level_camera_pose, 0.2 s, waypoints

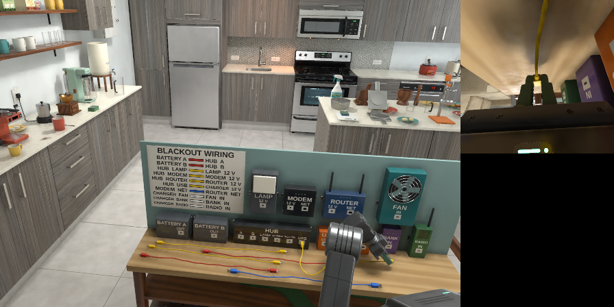R 654 939 1115, 67 74 -4, 5 0 100, 12. Base. Camera 983, 1 40 92, 100 -2 0
R663735529567574496505500600012 B500500500

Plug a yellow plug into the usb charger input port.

R659729527567574504493500600000
